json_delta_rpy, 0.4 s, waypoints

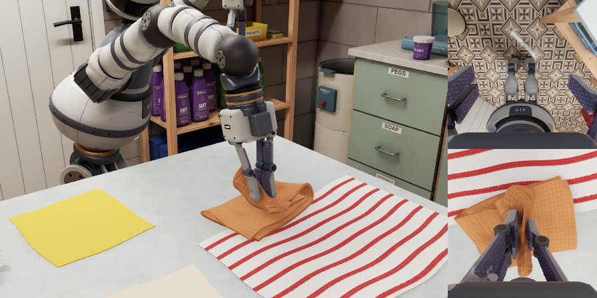R 474 -589 52, 20 -14 -97, -76 -65 -6, 11. L 344 -8 196, 0 0 -100, 0 -100 0, 120. Camera 543 -1384 451, -15 91 -38, 99 16 -1

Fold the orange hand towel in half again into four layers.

{"right": {"position": {"x": -0.4, "y": 0.2, "z": 4.2}, "rotation": {"roll": -0.1, "pitch": 0.0, "yaw": -0.2}, "grip": 0.05}, "left": {"position": {"x": 0.1, "y": -0.3, "z": 0.0}}}
